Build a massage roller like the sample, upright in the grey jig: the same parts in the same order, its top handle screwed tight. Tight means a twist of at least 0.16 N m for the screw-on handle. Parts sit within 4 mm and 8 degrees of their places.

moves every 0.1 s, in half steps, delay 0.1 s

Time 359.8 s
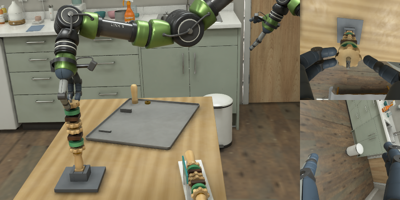C521 R613610736455554571519428567126t500425646i512574647m488574647e687602644 L436607526500600500491500400051t500535632i512467633m488467633e521564565

Li500499501m500499501
hold
L506496500
hold
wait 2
L524486497
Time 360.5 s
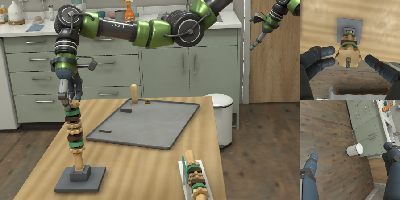C521 R613610736455554571519428567126t500425646i512574647m488574647e687602644 L436607526500600500491500400054t500536633i512465634m488465634e521564565

L547478498
L571484514
L583498539t500496496i500504496m500504496
L574514568503510500500t500497500i500502500m500502500
L557526591506522500500t500495498i500503499m500503499
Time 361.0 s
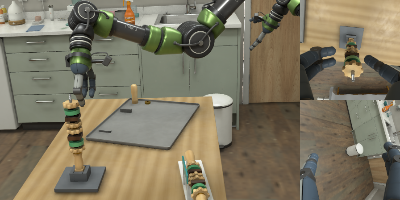C521 R613610736455554571519428567126t500425646i512574647m488574647e687602644 L448605530499600500491500400049t500534631i512468632m488468632e529574567

L542534610507528499500t500500499i500499500m500499500
L537538617506526500500t500498499i500502499m500502499
L535540621507524502500t500496498i500503498m500503498
L537542623507524502500t500499499i500502498m500502498
L538540624507524502500
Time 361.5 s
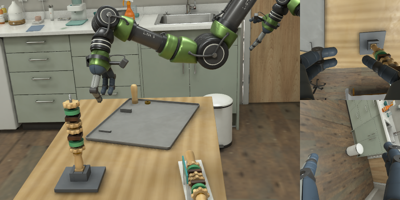C521 R613610736455554571519428567126t500425646i512574647m488574647e687602644 L457613554498600504472503404043t500530630i512470631m488470631e542586577

L538540624507524502500
L537540623507524502500
L537542623507524502500
L537542623507524502500
L537540623507524502500
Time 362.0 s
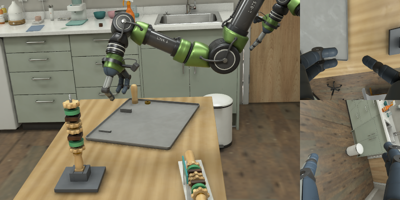C521 R613610736455554571519428567126t500425646i512574647m488574647e687602644 L464623582498600509455507411043t500531630i512470630m488470630e554593586

L537540623507524502500
L537540623507524502500
L537542623507524502500
L537540623507526502500
L537542623507524502500
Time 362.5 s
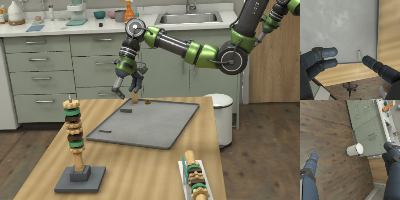C521 R613610736455554571519428567126t500425646i512574647m488574647e687602644 L472632609499599513439510421043t500531630i512470630m488470630e563597592

L537540623507524502500
L537540623507524502500
L537540623508524503500
L537542623507524502500
L535542621507524502500
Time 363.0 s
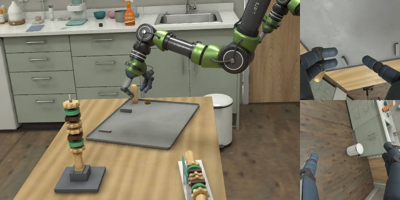C521 R613610736455554571519428567126t500425646i512574647m488574647e687602644 L480642637500598518425512434043t500531630i512470630m488470630e568598598

L535540621507526502500
L535540621508526503500
L534538617508526503500
L533538612508524503500
L533540612505518503500
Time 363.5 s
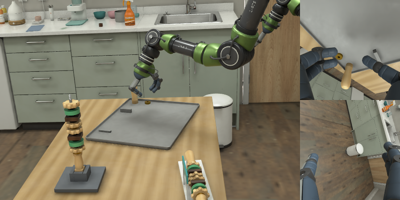C521 R613610736455554571519428567126t500425646i512574647m488574647e687602643 L487651663503598522414513451043t500531630i512470630m488470630e568597605

L533540612
L530534597
L523526574
L513514542
hold
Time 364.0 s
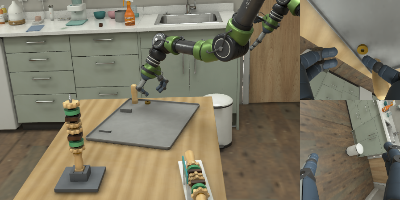C521 R613610737455554571519428567126t500425646i512574647m488574647e687602643 L493659685503597523411513456043t500531630i512470630m488470630e565592615

hold
hold
hold
hold
hold
L499500499
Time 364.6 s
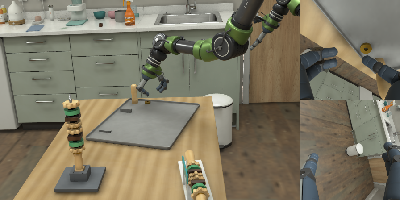C521 R613610736455554571519428567126t500425646i512574647m488574647e687602643 L494659686503597523411513456043t500531630i512470630m488470630e565592617

hold
hold
hold
L500514500
L500530500
L500538500
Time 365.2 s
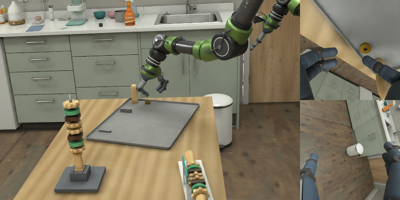C521 R613610736455554571519428567126t500425646i512574647m488574647e687602643 L493660686503597523411513456043t500531630i512470630m488470630e565592617

L501532499
hold
L500508494500500500500
L497502481
L492502467
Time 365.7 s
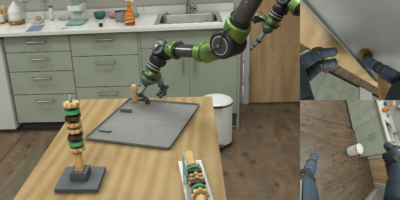C521 R613610736455554571519428567126t500425646i512574647m488574647e687602643 L493666686503597523411513456043t500530629i512470630m488470630e564591618

L490502458
L490500458
L492500470
L497498484t500502501
L499484493
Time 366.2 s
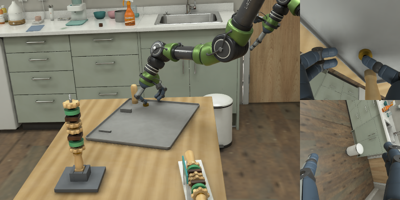C521 R613610736455554571519428567126t500425646i512574647m488574647e687602643 L491666679503597523411513456042t500530629i512470630m488470630e565593614

L500470497499500499500t500497500i500504500m500504500
L493468495492498500500t500495500i500505500m500505500
L484478491483498502500t500495500
L475490487473498505500t500495500i500505500m500505500
L471498486467498505500t500498499i500501500m500501500
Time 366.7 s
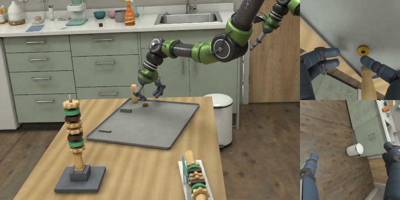C521 R613610736455554571519428567126t500425646i512574647m488574647e687602643 L489662678503598519411511455035t500527630i512474630m488474630e564592615

L475500487471498504500t500496498i500503499m500503499
L482498489479498503500t500499500i500501500m500501500
L491498492t500497500i500502500m500502500
Lt500501501i500499501m500499501
Lt500498500i500501500m500501500
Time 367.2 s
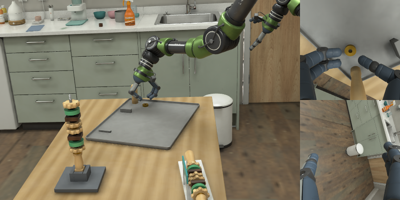C521 R613610737455554571519428567126t500425646i512574647m488574647e687602643 L484662675500600500412500453028t500523629i512478630m488478630e558587622

Lt500501500
Li500501500m500501500
hold
L501502499500496500500
L503506497500490500500
L503518497500488500500
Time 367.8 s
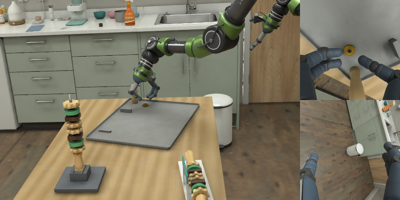C521 R613610736455554571519428567126t500425646i512574647m488574647e687602643 L484662675500600500412500452028t500523629i512478630m488478630e558586622

L503528497
L501532499500496500500
L501530499t500497500i500504500m500504500
L501522499t500496500m500505500
Lt500496500i500505500
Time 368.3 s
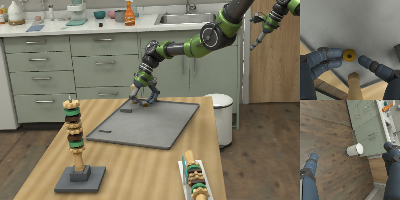C521 R613610736455554571519428567126t500425646i512574647m488574647e687602643 L484668675500600500415500447025t500522629i512480630m488480630e555584625

Lt500496500i500505500m500505500
L501504499t500496501i500505500m500505500
Lt500501501i500501500m500500499
Lt500499499i500501499m500501499
Lt500497498i500503498m500503498
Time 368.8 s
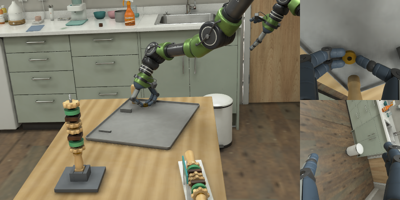C521 R613610736455554571519428567126t500425646i512574647m488574647e687602643 L484669675500600500415500447018t500519629i512483631m488484631e555583625

Lt500495498i500504498
hold
L503500497t500496499
L503488497
L503474497
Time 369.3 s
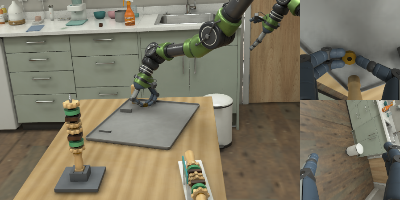C521 R613610736455554571519428567126t500425646i512574647m488574647e687602643 L484669675500600500415500447017t500518628i512483630m488484630e555583625

L500450494
L498432486
L491420463500496500500
L484418440500492500500
L478424418500484500500
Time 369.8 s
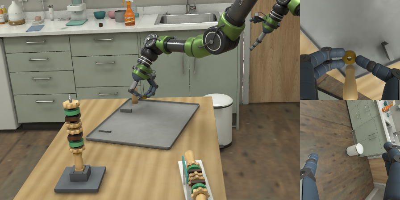C521 R613610736455554571519428567126t500425646i512574647m488574647e687602643 L483657671500600500416500446017t500518628i512483630m488484630e558587621

L473432404500478500500
L468438395500474500500
L465440392499476499500
L467442390499476499500
L467440390497478500500
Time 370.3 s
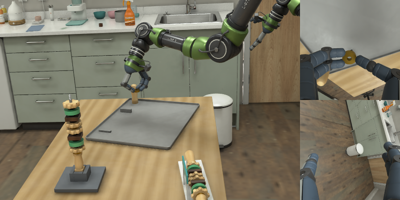C521 R613610736455554571519428567126t500425646i512574647m488574647e687602643 L476642650500600501425501433017t500518628i512483630m488484630e559592611

L468440389499478501500
L468440389499478501500
L468440389500476500500
L467440390499476499500
L467440390499478499500
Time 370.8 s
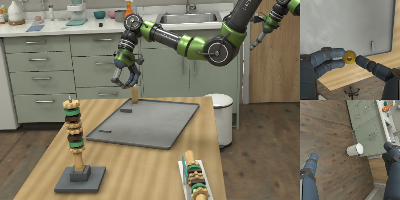C521 R613610736455554571519428567126t500425646i512574647m488574647e687602643 L468630625500600501438500421017t500518628i512483630m488484630e556592603

L467440390497478500500
L468440389499478501500
L467440390499478501500
L468440389500478500500
L467438390500478500500
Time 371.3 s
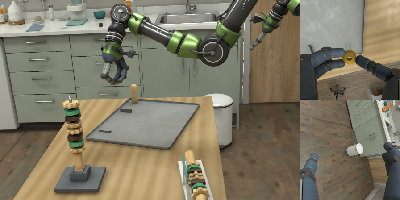C521 R613610736455554571519428567126t500425646i512574647m488574647e687602643 L460617601500600500453500412017t500518628i512483630m488484630e549590597

L468440389500476500500
L468440389500478500500
L468438389499478501500
L470438391497478500500
L468438392497478500500
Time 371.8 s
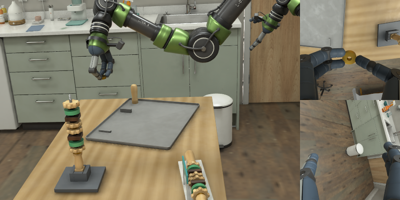C521 R613610736455554571519428567126t500425646i512574647m488574647e687602643 L452604577500600501468501405017t500518628i512483630m488484630e538584589

L468440392500476500500
L469444393500472500500
L471448392500470500500i500505498m500504499
L468458389499476501500
L467470385
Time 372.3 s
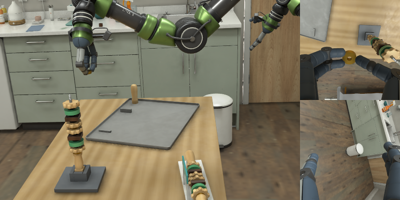C521 R613610736455554571519428567126t500425646i512574647m488574647e687602643 L445592553501600501488501401017t500518628i512484630m488484630e526573578

L467486382
L470498388
L474504408
L481506434
L492504464
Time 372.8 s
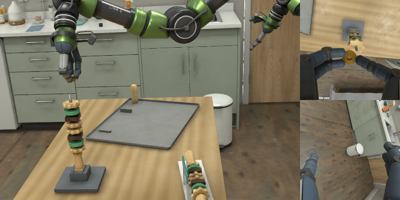C521 R613610736455554571519428567126t500425646i512574647m488574647e687602643 L437591529501600500492500400017t500518628i512484630m488484631e519562566

L499502484
hold
L503498500
hold
L503500500
L503514500
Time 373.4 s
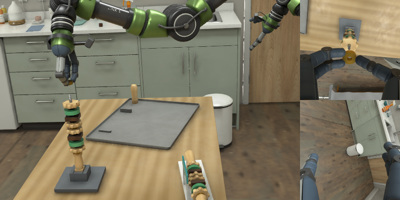C521 R613610736455554571519428567126t500425646i512574647m488574647e687602644 L436591526500600500491500400017t500518628i512484630m488484631e518560564

L504528502
L504536502
L504534502
L504532502
L504530502
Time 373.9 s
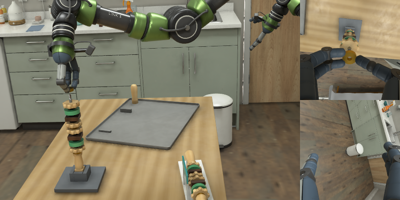C521 R613610736455554571519428567126t500425646i512574647m488574647e687602644 L436597526500600500491500400017t500518628i512484630m488484631e519562565

L503526500
L503524500t500497499i500504498m500503498
L503516500t500499500i500501500m500501500
L504510499t500501500i500499500m500499500
Lt500503500i500497500m500496500
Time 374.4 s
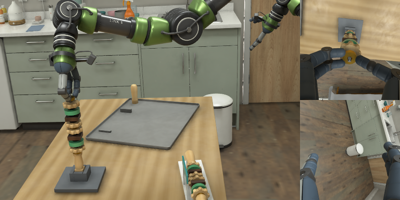C521 R613610736455554571519428567126t500425646i512574647m488574647e687602644 L436603526500600500491500400017t500518629i512484630m488485630e520563565

Lt500504500i500494500m500493500
hold
Lt500502500
Lt500501501
Lt500501501
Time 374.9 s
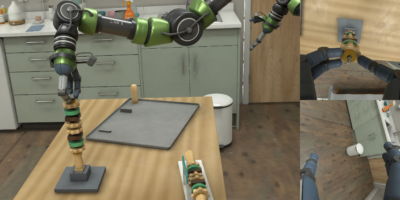C521 R613610736455554571519428567126t500425646i512574647m488574647e687602644 L436604526500600500491500400027t500523629i512478630m488478631e520563565

hold
L504496502
L507496502
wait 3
L523486499
L545478500
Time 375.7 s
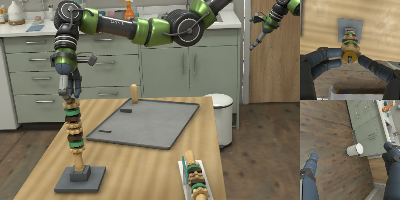C521 R613610736455554571519428567126t500425646i512574647m488574647e687602644 L437604527500600500491500400028t500523630i512478630m488478631e521564565

L567480515
L577492536500502500500t500504500i500496500m500496500
L564506563500512500500t500507500i500493500m500493500
L545518586501524499500
L528526606500530497500
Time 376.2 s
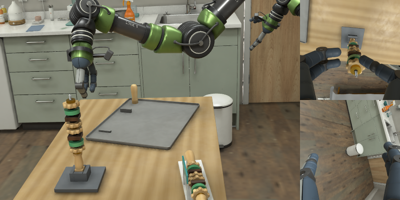C521 R613610736455554571519428567126t500425646i512574647m488574647e687602644 L449602532499600500489500401034t500526630i512475631m488475631e530575568

L521530617500530497500
L521530623500528500500
L522530625500528500500
L522530625500528500500
L522530625501528499500
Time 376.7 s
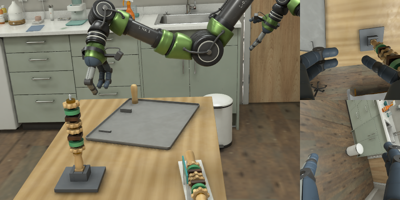C521 R613610736455554571519428567126t500425646i512574647m488574647e687602644 L453608557500600499468499405041t500530630i512471631m488471631e539585580

L522530625503526500500
L521530626503526500500
L521532626500528500500
L521530626500528500500
L522530625500528500500
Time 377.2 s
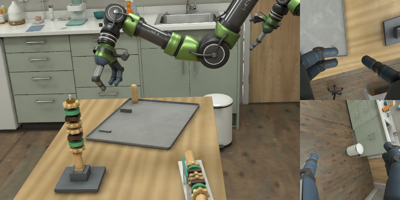C521 R613610736455554571519428567126t500425646i512574647m488574647e687602644 L458615585500600500449500414041t500530630i512471631m488471631e547590590

L522530625503528500500
L522530625503528500500
L521530623503528500500
L520530624500528500500
L520530624500528500500
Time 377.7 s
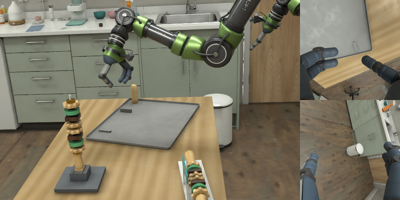C521 R613610736455554571519428567126t500425646i512574647m488574647e687602643 L462623613500600500432500427041t500530630i512471631m488471631e552592598

L521530626500526500500
L521530626501526501500
L522530625503528500500
L521530623503528500500
L520530622503530500500
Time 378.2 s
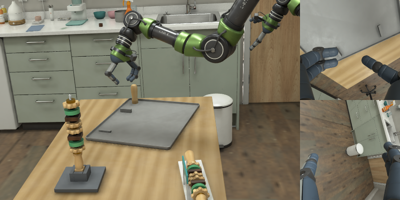C521 R613610736455554571519428567126t500425646i512574647m488574647e687602643 L466630640500600499418500443041t500530630i512471631m488471631e554590608

L520530622501532501500
L519530614501530501500
L519528609501526501500
L518530607
L519532609
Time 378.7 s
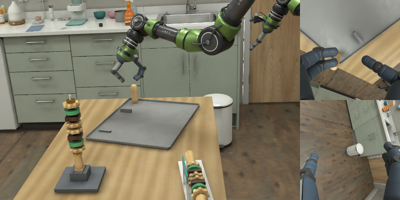C521 R613610736455554571519428567126t500425646i512574647m488574647e687602643 L470637667500600500407500463041t500530630i512471631m488471631e553586618

L516530593
L514524570
L509514540
hold
hold
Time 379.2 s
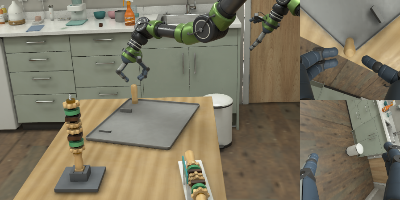C521 R613610737455554571519428567126t500425646i512574647m488574647e687602643 L473643686500600500406500465041t500530630i512471631m488471631e550577630

hold
hold
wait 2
L500498497
hold
L500498497
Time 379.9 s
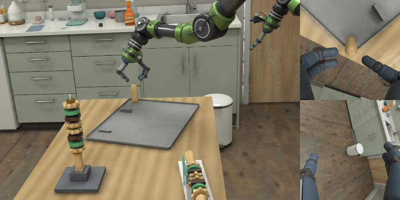C521 R613610736455554571519428567126t500425646i512574647m488574647e687602643 L473644686500600500406500465041t500530630i512471631m488471631e550577630

hold
hold
L500512497
L500528497
L500544497
L500552497
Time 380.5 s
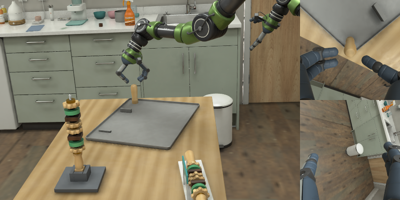C521 R613610736455554571519428567126t500425646i512574647m488574647e687602643 L473646686500600500406500465041t500530630i512471631m488471631e549577631

L500550497
L501540499500500500500t500496500i500504500m500504500
L503526497t500495500i500505500m500505500
L501512499t500495500i500505500m500505500
Lt500495500i500505500m500505500
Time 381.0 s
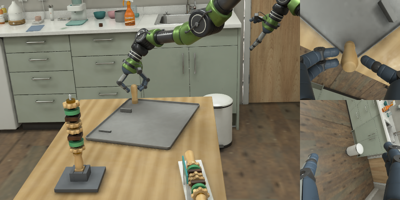C521 R613610736455554571519428567126t500425646i512574647m488574647e687602643 L472656686500600500406500465036t500527630i512474631m488474631e547573633

Lt500495500i500505500m500505500
Lt500495500i500505500m500505500
Lt500495500i500505500m500505500
Lt500499500i500505500m500505500
Lt500498498i500501499m500501499
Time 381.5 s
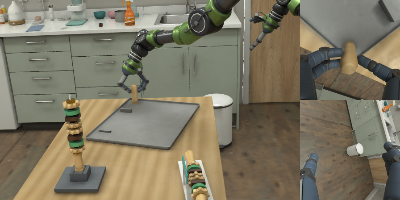C521 R613610736455554571519428567126t500425646i512574647m488574647e687602643 L472656686500600500406500465023t500520630i512480631m488480631e546572633

Lt500495497i500503498m500503498
L503498497t500491495i500504497m500504497
Li500505497m500505497
Lt500492496i500506497m500506497
L504496499t500493497
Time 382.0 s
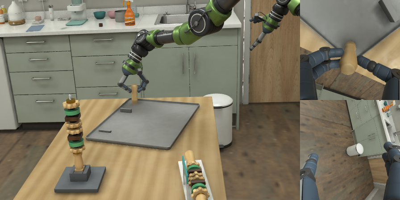C521 R613610736455554571519428567126t500425646i512574647m488574647e687602643 L472657686500600500406500465021t500519628i512481630m488481630e546573633

hold
hold
hold
L503480497
L500460494
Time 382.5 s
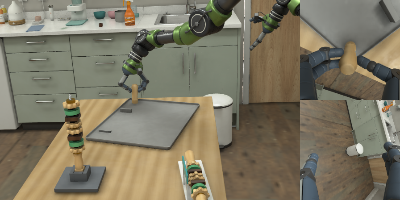C521 R613610736455554571519428567126t500425646i512574647m488574647e687602643 L473656686500600500406500465020t500519628i512481630m488481630e547573633

L498432483
L495412470
L493414453500492500500
L490426437500482500500
L485442420499470499500
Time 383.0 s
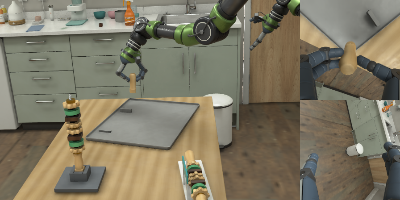C521 R613610736455554571519428567126t500425646i512574647m488574647e687602643 L471641680499600500407500463020t500518628i512481630m488481630e550579627

L481450410499462499500
L478452397499458499500
L477450387500458500500
L476446380500458500500
L475446375500458500500
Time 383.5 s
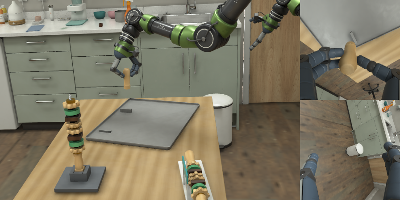C521 R613610736455554571519428567126t500425646i512574647m488574647e687602643 L466629656500600501424500436020t500518628i512481630m488481630e549584617

L475446375499458499500
L475448378499460499500
L475446378499460499500
L475446378499460499500
L475446378499458499500
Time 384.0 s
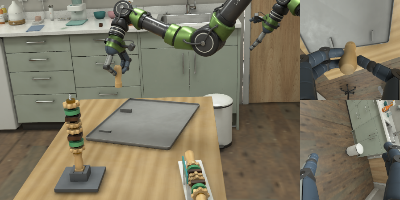C521 R613610736455554571519428567126t500425646i512574647m488574647e687602643 L460618632500600501445501417020t500518628i512481630m488481630e546585610

L475446378499458501500
L477446378500460503500
L477446378500462506500
L477446378499464511500
L477446378499466517500t500494498i500507497m500507497
